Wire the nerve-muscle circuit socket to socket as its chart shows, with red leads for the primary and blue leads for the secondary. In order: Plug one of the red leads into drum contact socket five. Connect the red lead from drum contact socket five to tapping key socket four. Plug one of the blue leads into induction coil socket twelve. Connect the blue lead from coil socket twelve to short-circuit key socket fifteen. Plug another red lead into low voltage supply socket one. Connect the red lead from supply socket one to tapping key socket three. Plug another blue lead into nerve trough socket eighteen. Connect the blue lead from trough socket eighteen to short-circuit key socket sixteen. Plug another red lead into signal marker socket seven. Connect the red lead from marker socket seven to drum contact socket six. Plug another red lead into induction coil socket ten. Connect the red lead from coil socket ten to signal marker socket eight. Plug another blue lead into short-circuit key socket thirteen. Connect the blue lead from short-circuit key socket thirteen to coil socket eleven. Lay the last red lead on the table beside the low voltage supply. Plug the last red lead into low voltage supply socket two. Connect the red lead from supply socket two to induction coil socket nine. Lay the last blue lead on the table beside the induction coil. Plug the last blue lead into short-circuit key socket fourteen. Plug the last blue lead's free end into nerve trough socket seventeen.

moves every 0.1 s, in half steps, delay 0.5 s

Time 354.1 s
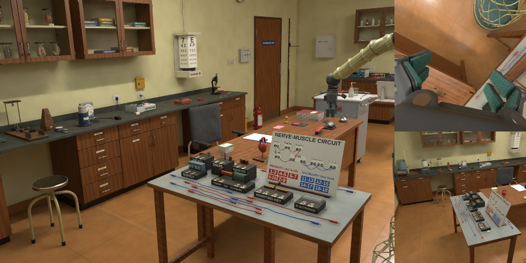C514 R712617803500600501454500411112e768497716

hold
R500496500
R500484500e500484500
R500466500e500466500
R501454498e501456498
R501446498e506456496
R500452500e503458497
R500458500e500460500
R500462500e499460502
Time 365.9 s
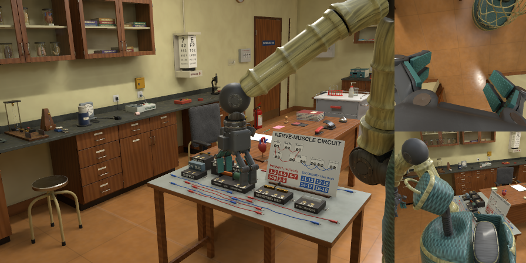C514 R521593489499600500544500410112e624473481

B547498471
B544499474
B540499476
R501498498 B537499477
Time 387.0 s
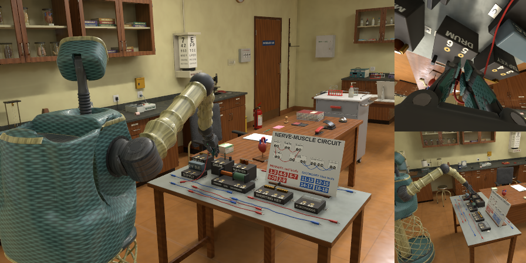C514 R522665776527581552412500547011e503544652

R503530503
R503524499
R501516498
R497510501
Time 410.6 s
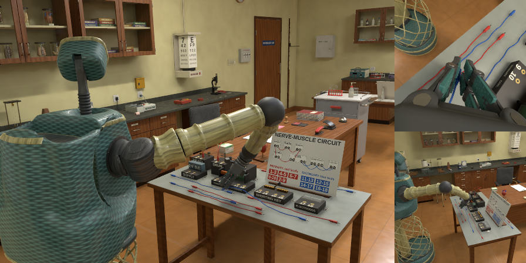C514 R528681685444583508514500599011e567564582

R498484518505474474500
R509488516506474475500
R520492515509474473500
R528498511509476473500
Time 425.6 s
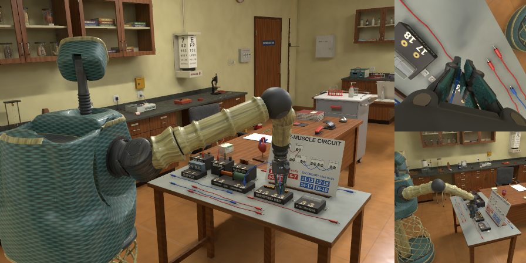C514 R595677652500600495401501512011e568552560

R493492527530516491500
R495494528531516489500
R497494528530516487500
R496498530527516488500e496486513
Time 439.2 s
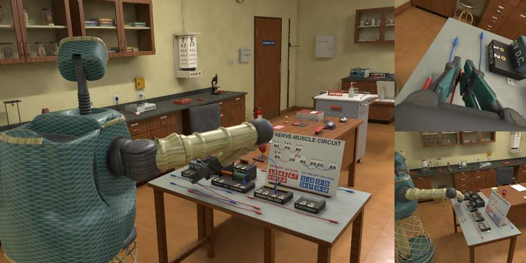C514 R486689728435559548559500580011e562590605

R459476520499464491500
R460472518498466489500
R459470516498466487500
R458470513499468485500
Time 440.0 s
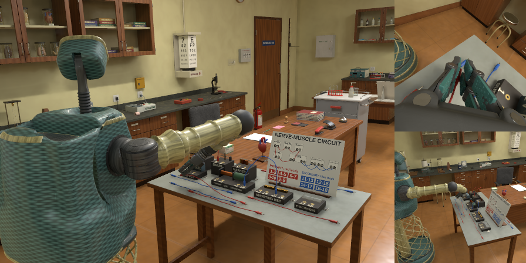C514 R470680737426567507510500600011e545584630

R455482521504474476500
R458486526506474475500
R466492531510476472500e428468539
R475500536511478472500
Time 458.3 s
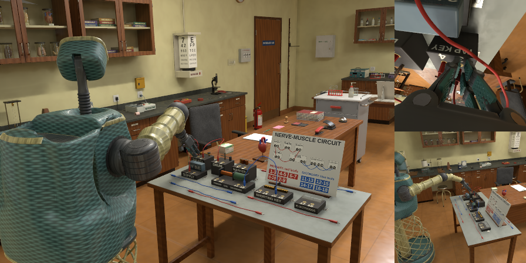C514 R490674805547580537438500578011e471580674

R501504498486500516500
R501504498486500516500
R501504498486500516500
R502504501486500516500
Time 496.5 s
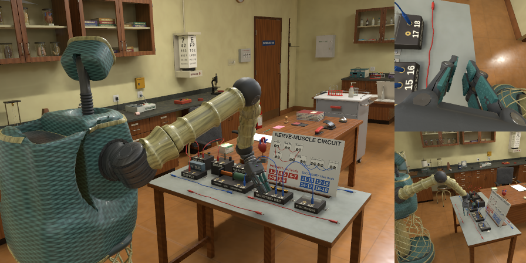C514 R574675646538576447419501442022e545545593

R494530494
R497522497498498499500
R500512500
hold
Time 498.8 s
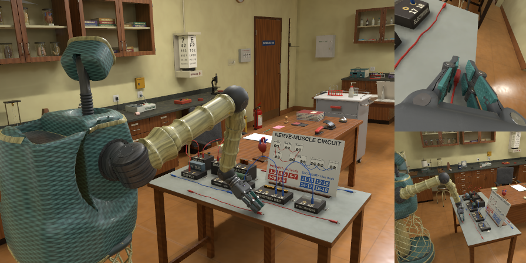C514 R566694640562559448436500423018e536555611

hold
R499510502502500501500
hold
R501508503
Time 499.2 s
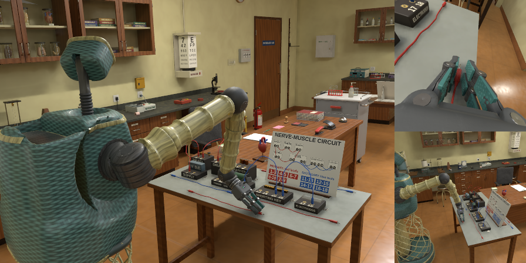C514 R566695640562558448436500423017e536557612

R501502503
R501494504
R500476506504500501500
R498456506503502503500e506466477
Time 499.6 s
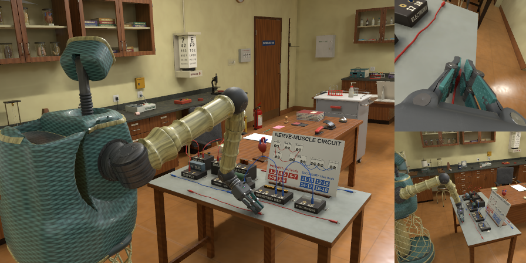C514 R566695640562558447435500424011e536557612

R497440516506506508500e510458463
R496434530510510514500e512456458
R495434547517514518500e516460453
R492436556521516520500e521470450
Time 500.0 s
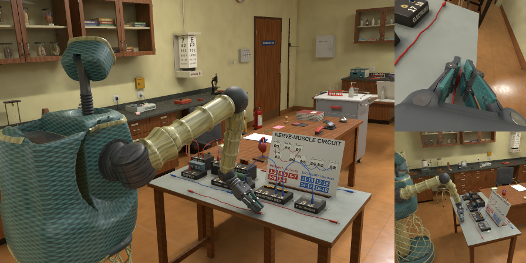C514 R566695640562559448436500424011e536556612

R492440563522518522500
R493444565524518523500
R494446568525518521500
R494446568525518519500
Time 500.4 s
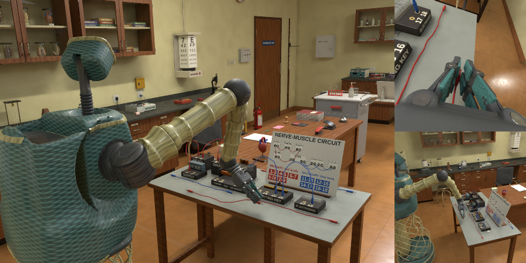C514 R566682645554567449432500427011e538547605

R496448568527518520500e520502467
R500450570530516518500e521506469
R504452569528516518500e518510477
R505454573528518518500e517512482
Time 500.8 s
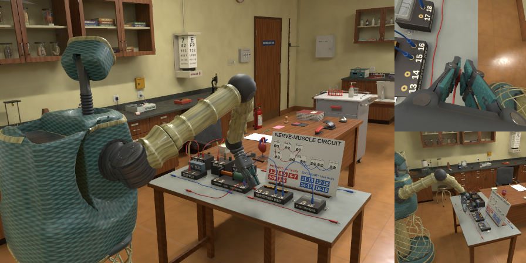C514 R564669659536582456422501437011e542542595

R505460578530518517500e515516488
R507464580531518515500e513520494
R505470580532518513500e511522498
R502474583532518513500e510522501
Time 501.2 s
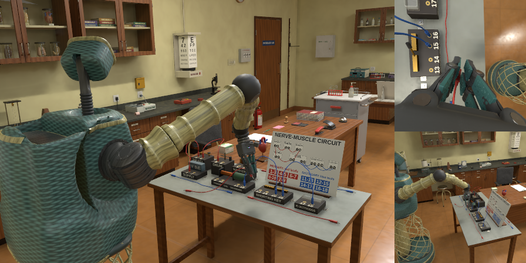C514 R563658675519594470415501448011e545542589

R496482585532518511500e508524507
R494488587533518509500
R490496587533518509500
R487502588533518509500
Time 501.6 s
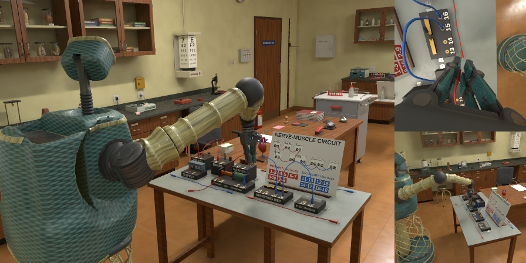C514 R565649692505599490408500460011e548545587

R484512590533518507500
R481522588534518505500e502536520
R478532585535518503500
R478544579535518503500
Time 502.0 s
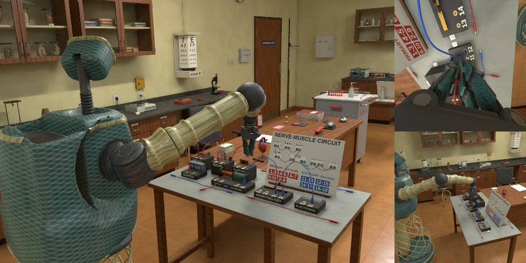C514 R564645710497599513404500473011e549550589

R479554573531516502500
R483562564527514503500
R488560549521512501500
R491550533515508501500
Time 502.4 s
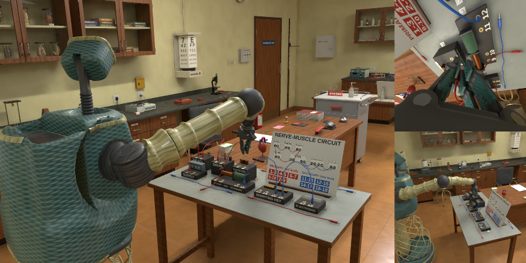C514 R561648730495593536401500486011e549556594

R494532519
R497518509
R496508505
R497504503e503510499
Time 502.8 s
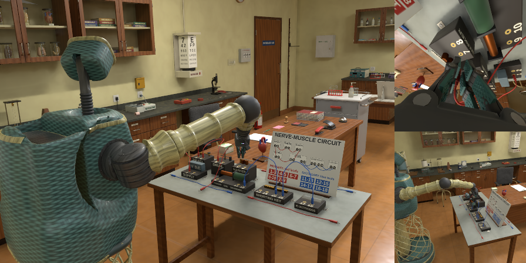C514 R557660745498584555400500497011e547564601

Re503508497
hold
R501500498
hold
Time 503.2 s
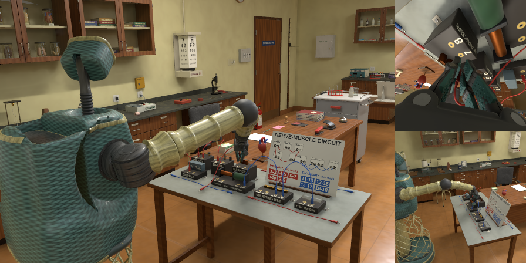C514 R556665748500581559400500500011e546569605

R501500498
R501500498
hold
hold
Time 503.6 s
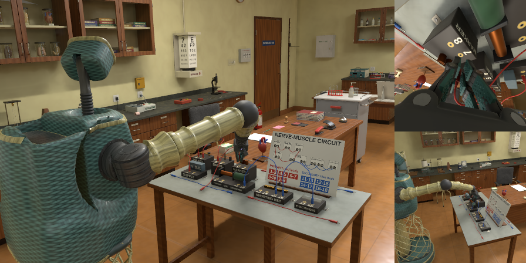C514 R556666749500581559400500499011e546570605

R501510503
R503522505
R503530505
R503528505
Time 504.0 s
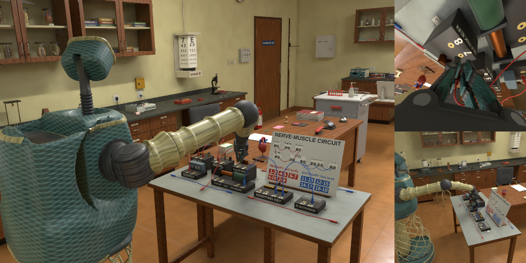C514 R556666748500581559400500499011e546570605

R501524503
R499518502
R500512500
R500506500
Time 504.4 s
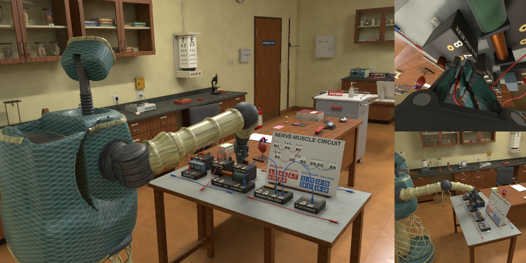C514 R557669749500581558400500499011e546572606

hold
R500502500
hold
hold
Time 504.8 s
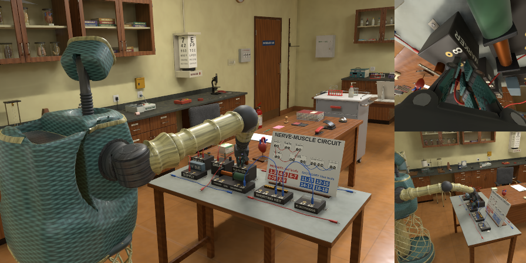C514 R557674750499581559400500499011e546576607

R501502498494500500500
R501502498487500500500
R501502498479500499500
R501502498475500498500
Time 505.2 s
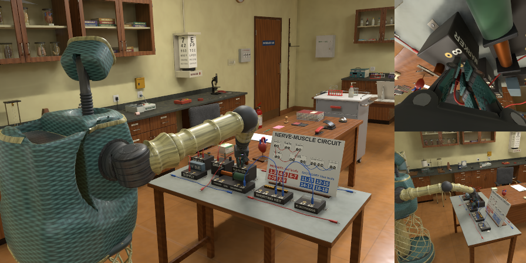C514 R557674750500581559400500499010e546576607

R498504499473502499500
R499504497473502499500
R498504499473500499500
R498506499475500500500
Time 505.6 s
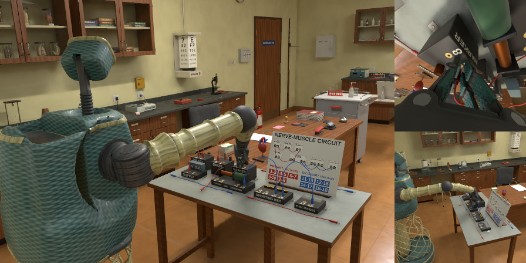C514 R557674750499584554400500499011e545576609

R498514499484500499500
R499522497
R499526497
R498528499
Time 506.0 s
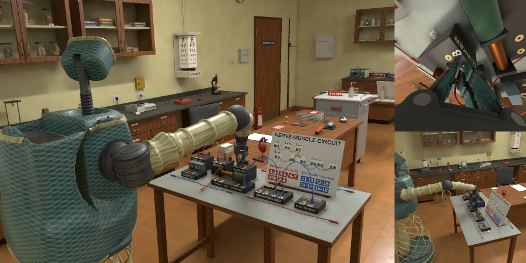C514 R557674750500593538400500500011e539577616

hold
hold
hold
R499506497
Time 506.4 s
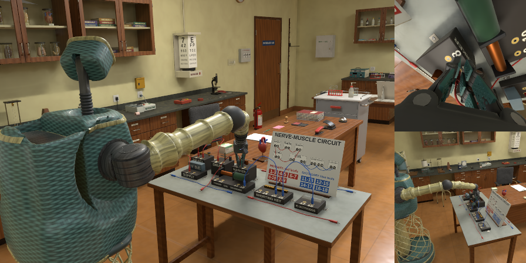C514 R557674750501595531400501500010e534578621

R498496499e500504500
R501494498
hold
hold
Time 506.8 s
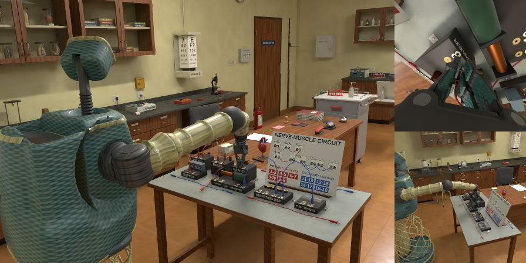C514 R557675750501595531400501500010e534579622

R499494497500500500511
hold
hold
hold
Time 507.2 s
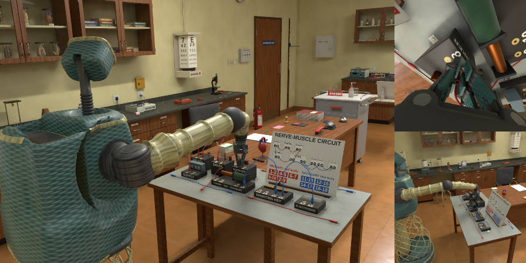C514 R557675750500596529400501500010e534580622

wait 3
R497500501
R498496499
R499488496
R500472487
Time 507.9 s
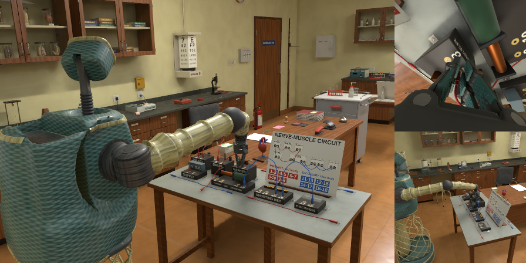C514 R557675750500596529400501500018e534579622

R499454478
R499436472
R498420470
R498414468e516438459
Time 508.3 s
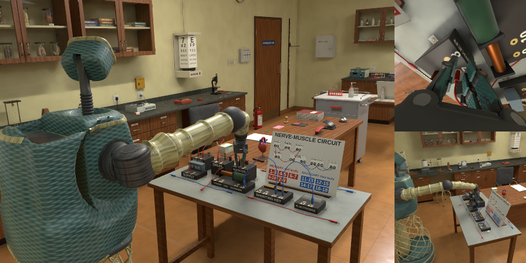C514 R557675749500596529400500500022e535579621

R497414465e517442457
R488430460
R472452451
R458472442
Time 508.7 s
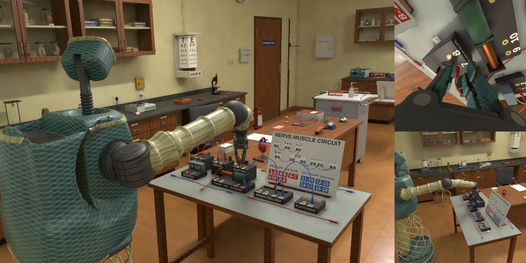C514 R557665745501596529400501500022e537570617

R447488433e512446445
R440498427e510448444
R437500424e507450448
R436500428e501452452
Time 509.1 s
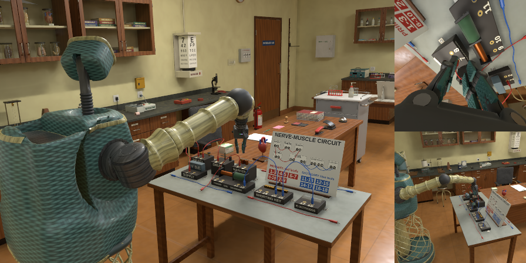C514 R556648737501596529400501500022e540556607

R441500431e498456457
R451500445e496464467
R469502462e498478480
R483502482
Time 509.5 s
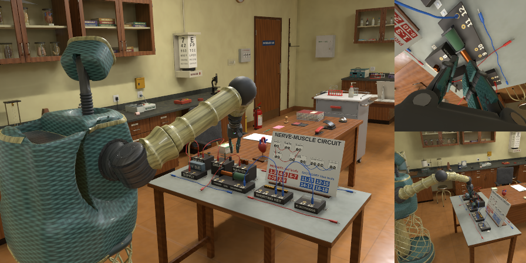C514 R545644723501596529400501500022e542543595

R492502493
hold
hold
hold
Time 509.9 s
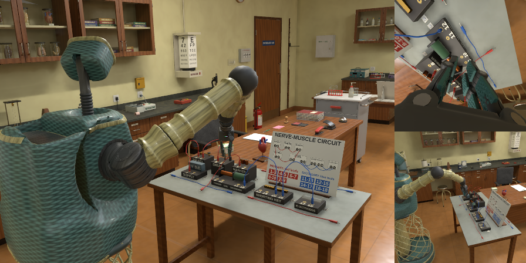C514 R533644708501596529400501500022e542533585

hold
hold
R497500503
hold
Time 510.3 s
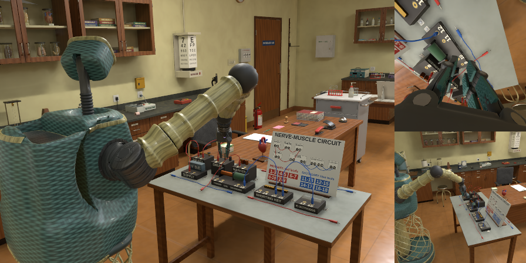C514 R530644706500596529400500500022e542531584

hold
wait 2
B500500510
B500500527
R496500505 B500500543
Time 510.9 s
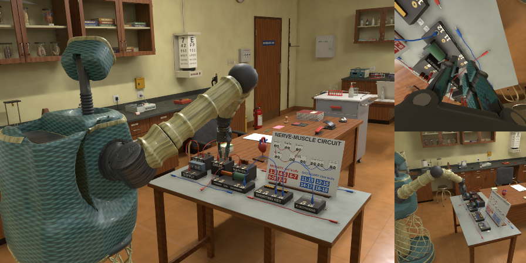C514 R530644706500596528400500500022e541531585

R494500506 B500500555
R494500504 B500500561
R497500501501498498500 B500500558
B500500549
